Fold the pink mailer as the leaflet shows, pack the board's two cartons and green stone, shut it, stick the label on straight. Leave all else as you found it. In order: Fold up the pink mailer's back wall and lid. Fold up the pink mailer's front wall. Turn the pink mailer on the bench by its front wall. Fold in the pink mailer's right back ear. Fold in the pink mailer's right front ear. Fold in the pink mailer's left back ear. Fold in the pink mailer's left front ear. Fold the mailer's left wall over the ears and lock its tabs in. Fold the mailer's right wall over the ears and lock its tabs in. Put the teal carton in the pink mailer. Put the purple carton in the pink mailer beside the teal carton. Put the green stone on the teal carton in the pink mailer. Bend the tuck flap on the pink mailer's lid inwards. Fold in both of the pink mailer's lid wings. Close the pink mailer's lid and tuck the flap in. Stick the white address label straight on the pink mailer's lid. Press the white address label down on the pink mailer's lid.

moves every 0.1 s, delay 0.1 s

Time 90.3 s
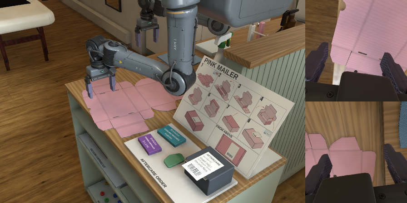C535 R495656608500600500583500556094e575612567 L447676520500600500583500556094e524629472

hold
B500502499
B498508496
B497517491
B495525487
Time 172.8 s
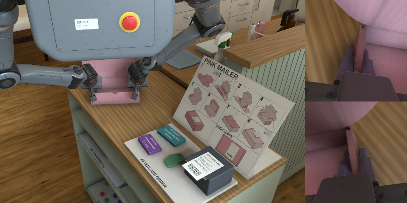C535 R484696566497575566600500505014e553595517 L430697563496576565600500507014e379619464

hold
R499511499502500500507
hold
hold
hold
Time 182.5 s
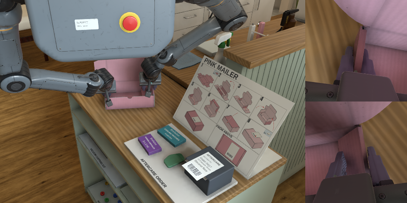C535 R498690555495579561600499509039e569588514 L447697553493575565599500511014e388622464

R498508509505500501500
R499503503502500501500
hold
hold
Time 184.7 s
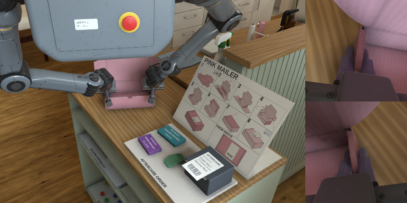C535 R500695559494574567600500510013e566589516 L447697554493575565599500511014e388622464

R501509500
R501511500
R501512499500500500504
R502512499500501500500
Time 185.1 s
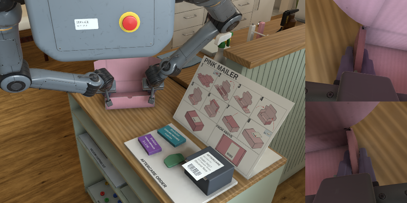C535 R500696559493574567600500510014e566589515 L447697554493575565599500511014e388622464

hold
R502511499
R502511499
hold
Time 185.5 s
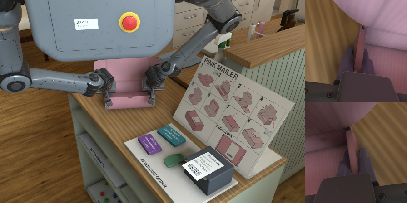C535 R500696559493574566600500509014e566590515 L447697554493575565599500511014e388622464

hold
R502511499501500499505
hold
hold
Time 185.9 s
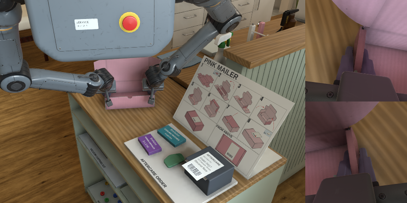C535 R500697559494575566600500509014e566590515 L447697554493575565599500511014e388622464

R502511499
R502511499
hold
hold
R502511499501500500490
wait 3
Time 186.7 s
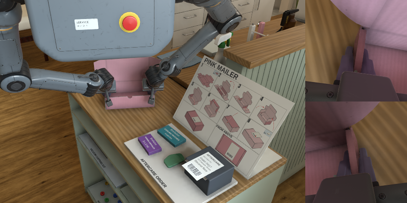C535 R500697559493575566600501509014e566590515 L447697554493575565599500511014e388622464

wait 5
R502511499502500499517 L499507499501500500521
Re491504502
hold
hold
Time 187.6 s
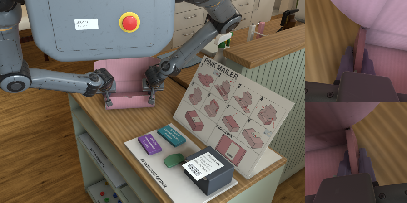C535 R500697559494575566600500510017e566590515 L447697554493575565599500511014e388622464

hold
R502509500 L499506499
R502503500 L499501499
R502493500 L500493500502502501500
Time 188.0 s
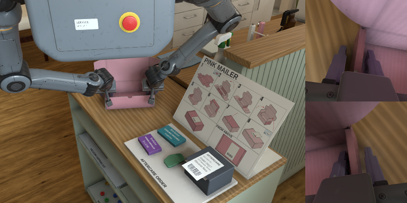C535 R500697559494576565600500510030e566590515 L447697554493576565599499511035e388622464

R501488500 L501489500
R499492500
hold
hold
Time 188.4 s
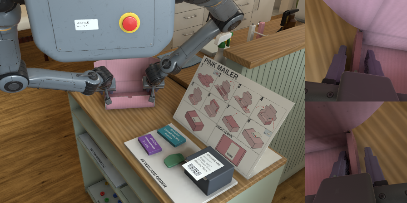C535 R501694559494574566600500509030e567589515 L447694553494575566600500509035e386622464

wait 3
R500501500
hold
hold
R500483494500500500526e508490502 L500484494500500500522
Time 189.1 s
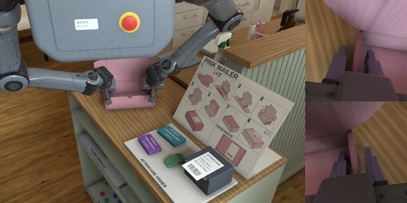C535 R501694559494574567600499510030e567589516 L447694553494575566600500509035e386621464

R501464488e518480502 L500467488
R503459486499500500500e524478498 L496465485499500500500
R503463484497500500500e525484492 L492470482497500500500
R503473485492500500500e526494484 L485477480495500500500
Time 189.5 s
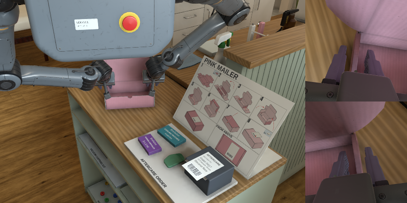C535 R501681554494575566600500510039e573582516 L447683549494575566600500509035e380620463

R505484486487500499500e524506476 L479485479494499500500
R509488487485500498500e517513476 L473493477493499500500
R511490487484500498500e508510486 L468498476492500499500
R511490487484500498500e499505497 L466500476491500499500
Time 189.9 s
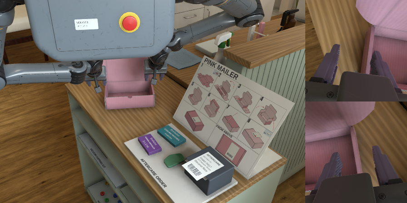C535 R503672548494584553599500510056e583583507 L438675540494580559600500510057e370618455

R511490487484500498500 L467500477492500499500
R508494491489501498500 L479501485495500500500
L492501495498500500500
hold
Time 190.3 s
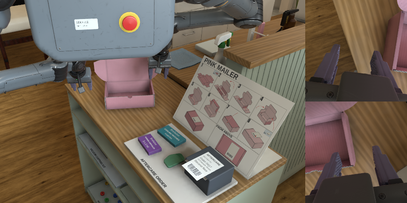C535 R508668543496594535599500510056e583583507 L425675530495587550600500509057e367619437

hold
L500500500
hold
R500498500 L500498500
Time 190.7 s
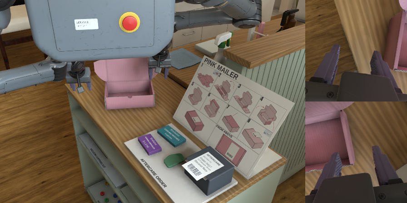C535 R508668543497594534600500510056e582583507 L425675530495587549600500510057e367619436

R500492500e501492499 L500493500e498492503
R500485500e501484499 L500485500e498483503
R500478500e500479500 L500478501e500479501
R500475500e500478501 L501475500e501480499
